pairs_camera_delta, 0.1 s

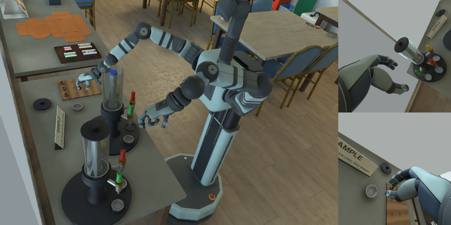R -496 -137 1579, -28 71 64, -96 -25 -15, 19, tips 13 24 105, 20 55 105, 6 55 106, -8 34 56. L -52 42 925, -15 73 67, 98 3 19, 55, tips 13 -5 104, 20 -73 105, 6 -73 106, -8 -34 55. Base. Camera 1939, 16 -73 -66

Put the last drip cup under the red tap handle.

R: position x=-17 y=+37 z=+41 rotation rx=+0.1 ry=-1.0 rz=-0.1 thumb thumb_x=+0 thumb_y=+0 thumb_z=+0 index index_x=+0 index_y=+0 index_z=+0 middle middle_x=+0 middle_y=+0 middle_z=-1 ring ring_x=+1 ring_y=+0 ring_z=+0 | L: position x=+0 y=+0 z=+0 grip=+1 thumb thumb_x=+0 thumb_y=+0 thumb_z=+0 index index_x=+0 index_y=+0 index_z=+0 middle middle_x=+0 middle_y=+0 middle_z=+0 ring ring_x=+0 ring_y=+0 ring_z=+0 | base forward=+0 left=+0 turn_left=+0.0
